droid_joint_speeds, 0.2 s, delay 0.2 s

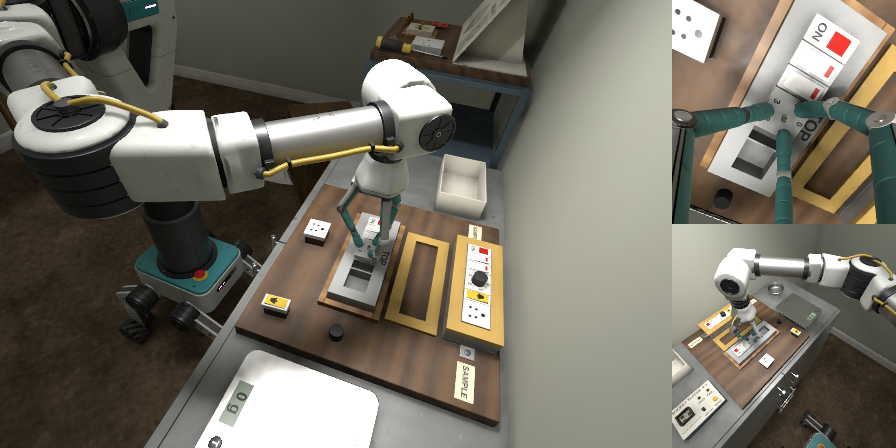R joints 92 32 -84 75 -94 92 -140, 636 -115 77, 0 0 -100, 100 5 0, 22, tips 0 -18 199, 16 9 199, -15 8 199. Torso joints 271. Camera 720 -573 560, -23 69 -69, 93 37 6

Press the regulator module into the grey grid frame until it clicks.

[0.00, 0.00, 0.00, -0.02, 0.00, 0.00, -0.02, 0.86, 0.000, 0.000, 0.000, 0.000, 0.000, 0.000, 0.000, 0.000, 0.000, -0.001]
